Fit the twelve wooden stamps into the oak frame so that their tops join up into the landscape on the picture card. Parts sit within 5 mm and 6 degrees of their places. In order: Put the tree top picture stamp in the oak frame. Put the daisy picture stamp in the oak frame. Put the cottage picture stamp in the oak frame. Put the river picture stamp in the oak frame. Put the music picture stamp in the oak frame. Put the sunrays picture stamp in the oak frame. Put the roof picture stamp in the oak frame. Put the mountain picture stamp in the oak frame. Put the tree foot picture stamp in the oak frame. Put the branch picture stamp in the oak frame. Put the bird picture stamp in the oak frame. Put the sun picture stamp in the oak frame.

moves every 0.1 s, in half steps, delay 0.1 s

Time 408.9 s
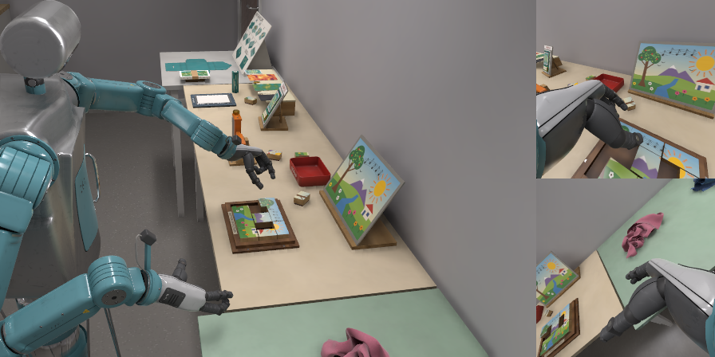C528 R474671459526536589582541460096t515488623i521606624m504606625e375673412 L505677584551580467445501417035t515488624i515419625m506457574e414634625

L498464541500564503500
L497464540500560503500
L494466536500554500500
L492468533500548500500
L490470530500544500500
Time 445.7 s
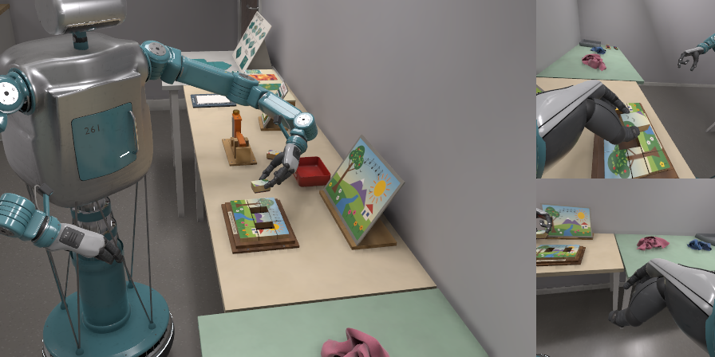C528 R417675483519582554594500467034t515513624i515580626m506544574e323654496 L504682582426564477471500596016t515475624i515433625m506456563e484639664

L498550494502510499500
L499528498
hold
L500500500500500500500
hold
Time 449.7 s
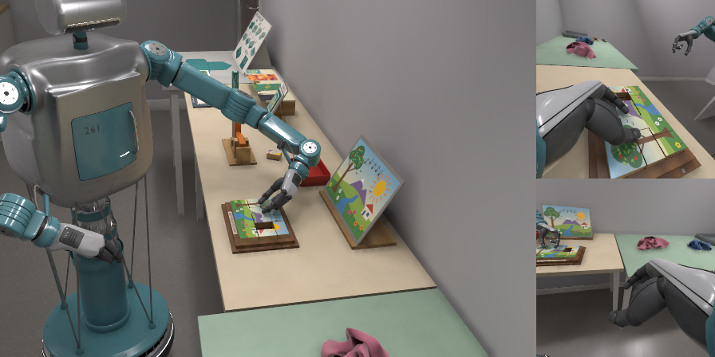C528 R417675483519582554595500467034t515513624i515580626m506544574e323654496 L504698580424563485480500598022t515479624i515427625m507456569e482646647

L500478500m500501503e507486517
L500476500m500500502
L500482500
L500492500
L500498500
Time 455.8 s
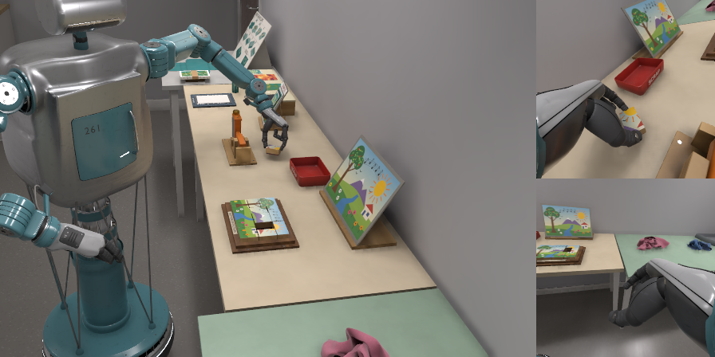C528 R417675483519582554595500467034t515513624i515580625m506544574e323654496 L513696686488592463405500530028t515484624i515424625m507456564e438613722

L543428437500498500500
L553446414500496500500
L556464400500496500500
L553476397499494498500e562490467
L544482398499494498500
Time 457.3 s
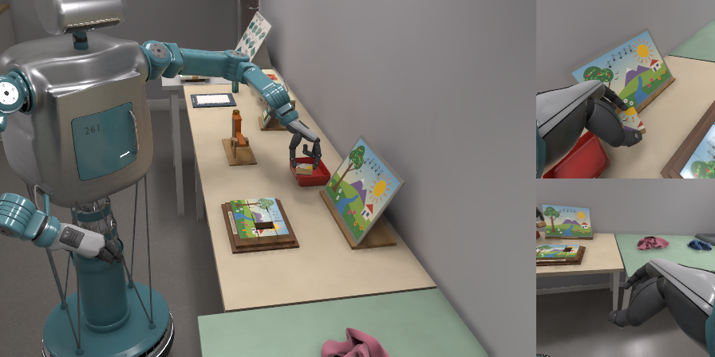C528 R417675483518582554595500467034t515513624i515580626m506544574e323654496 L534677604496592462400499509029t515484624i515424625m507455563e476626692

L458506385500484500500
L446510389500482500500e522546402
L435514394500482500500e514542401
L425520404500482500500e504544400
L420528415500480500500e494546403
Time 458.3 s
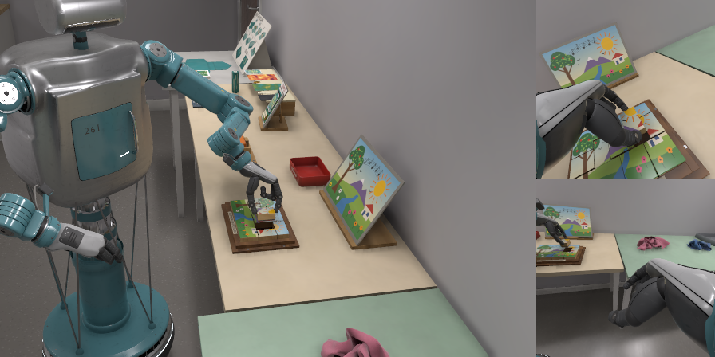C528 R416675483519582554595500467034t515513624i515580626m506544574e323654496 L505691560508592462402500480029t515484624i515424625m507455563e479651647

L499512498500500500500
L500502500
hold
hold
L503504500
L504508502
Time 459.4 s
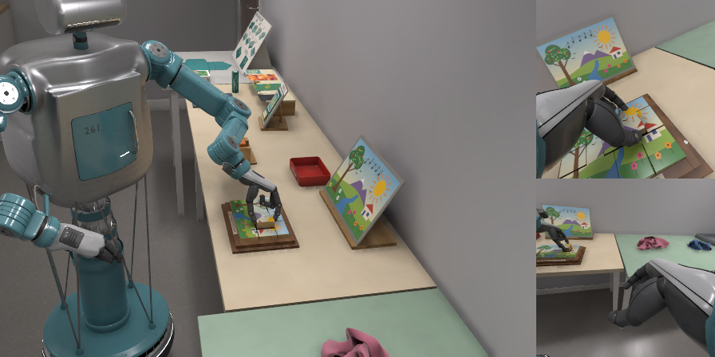C528 R417675483519582554594500467034t515513624i515580625m506544574e323654496 L505696560508592462402500479029t515484624i515424625m507455563e477654646

L500510500
L500510500
L500508500
L500506500t502484497
hold
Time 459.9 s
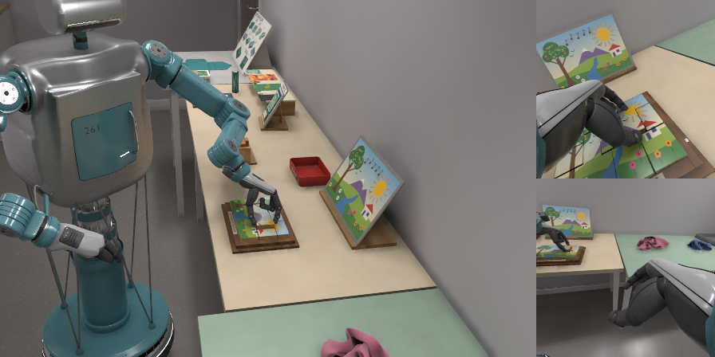C528 R417675483519582554595500467034t515513624i515580625m506544574e323654496 L505698560508592462402500479029t515484624i515424625m507455563e477655646

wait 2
Lt501490499i501510499
Lt500498500i500502500
Lt500501500i500499500
Lt500501500i500499500
Lt500502500i500498500
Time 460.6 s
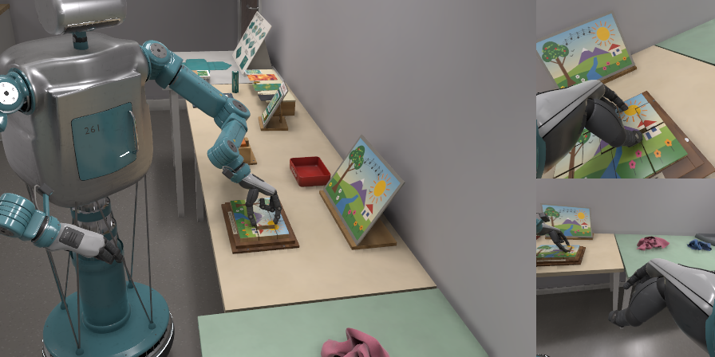C528 R417675483519582554594500467034t515513624i515580625m506544574e323654496 L505698560508592462402500479031t516485624i515423626m507455563e476655646

Lt500502500i500498500
Lt500504500i500496500
Lt500502500m500501502
Li500498500m500501506
Lm500502507
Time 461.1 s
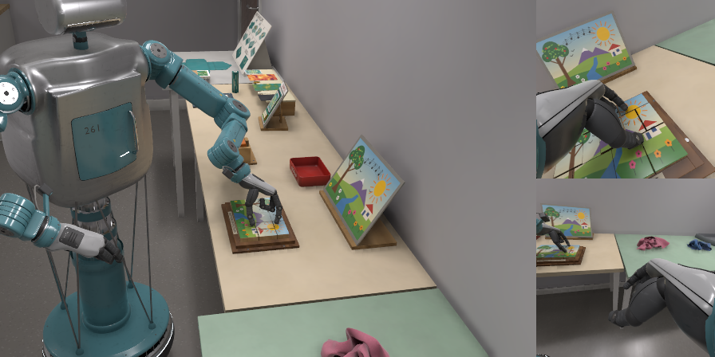C528 R417675483519582554594500467034t515513624i515580625m506544574e323654496 L505698560508592462402500479036t516489624i515419625m507456563e476655646

L500496500t499500500m500501507
L500486500m500500505
L500478500m500499504
L500476500
L500480500
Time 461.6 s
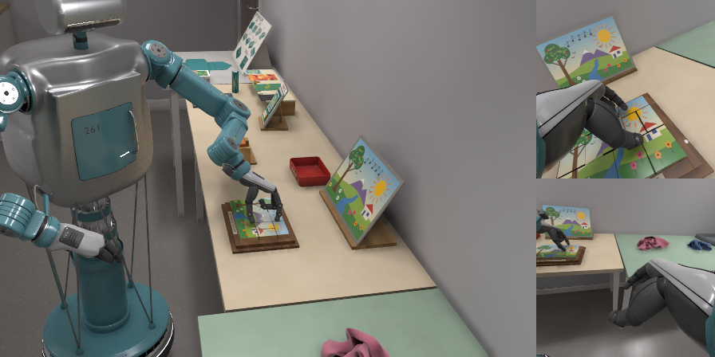C528 R417675483519582554595500467034t515513624i515580626m506544574e323654496 L505696560508592462402500479036t515489624i515418625m507457573e477654647

L500488500
hold
hold
L501478502t500501500i500498500e510486500
L503454508t500507500i500492500e515476504
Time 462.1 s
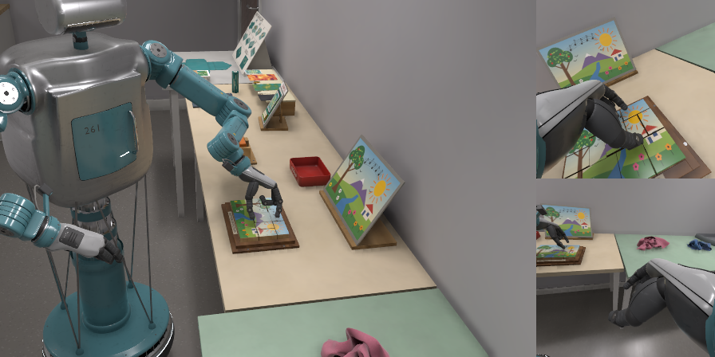C528 R417675483519582554594500467034t515513624i515580626m506544574e323654496 L505693560508592462402500479036t515489624i515418625m507456574e477653646

L509436523e517472517
L517426540i500495500e519468533
L524428557e518464551
L530436568e513462562
L528446566e510464562
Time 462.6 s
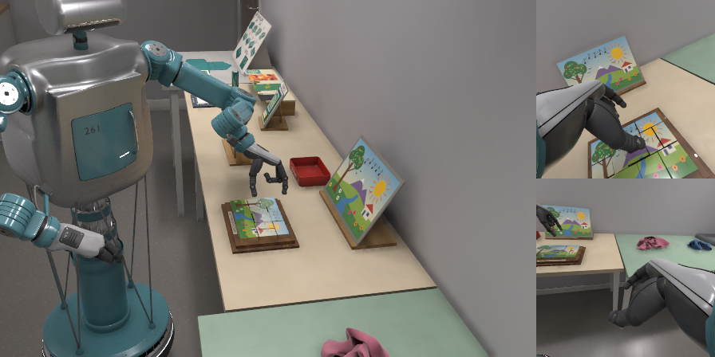C528 R417675483519582554594500467034t515513624i515580625m506544574e323654496 L508676568508592461402500479047t515495624i515411626m507456574e482645654

L524458557e505470554
L520470545502500499500e502476543
L515480534
L509488519
hold
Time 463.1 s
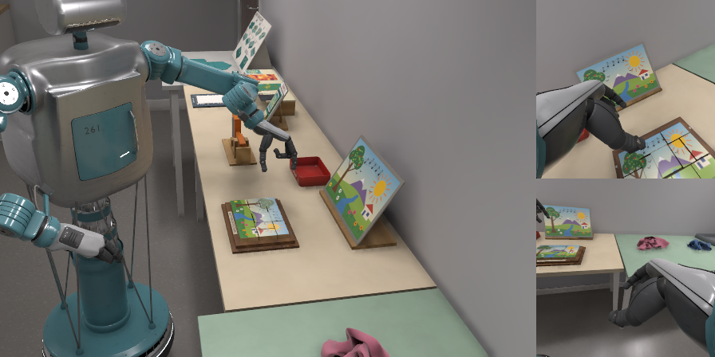C528 R416675483519582554594500467034t515513624i515580625m506544574e323654496 L514666582508592462402500479047t515495624i515411626m507456574e483638667

hold
hold
hold
hold
hold
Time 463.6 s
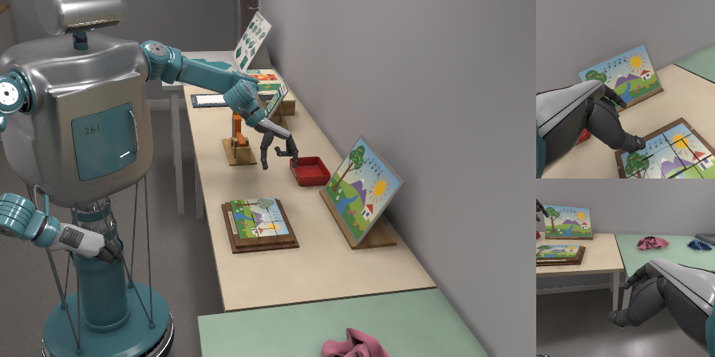C528 R417675483519582554595500467034t515513624i515580626m506544574e323654496 L515665583508592462402500479047t515495624i515411626m507456574e483637668

hold
hold
hold
hold
hold
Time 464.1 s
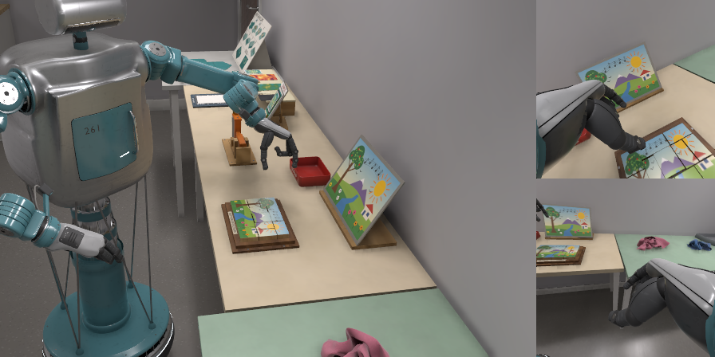C528 R417675483519582554594500467034t515513624i515580625m506544574e323654496 L515665583508592462402500479047t515495624i515411626m507456574e483637668

done
